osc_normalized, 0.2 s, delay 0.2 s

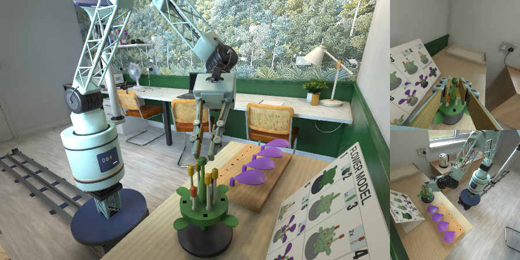R 893 -162 259, 25 -78 -58, -95 -31 0, 27. Camera 1133 -546 493, -53 76 -37, 83 56 -4

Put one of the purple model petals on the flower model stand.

[0.029, 0.113, -0.051, 0.118, 0.215, 0.167, 0.70]
